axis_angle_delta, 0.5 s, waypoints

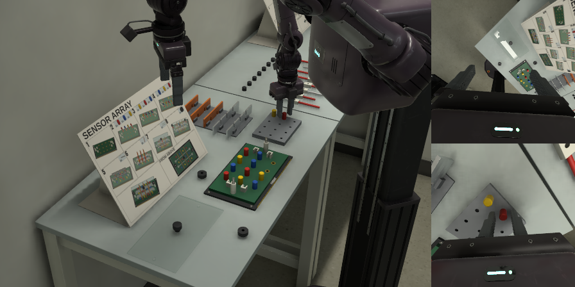R -6 -507 891, 0 0 -100, -99 -13 0, 30. L 512 -13 1336, 0 0 -100, 0 -100 0, 110. Base. Camera 764 1111 1967, -25 -79 -56, -95 30 0

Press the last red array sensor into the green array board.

right position: 0.1 0.0 -0.5; rotation: -0.93 0.18 -0.33 0.1
left position: 0.0 0.1 0.0
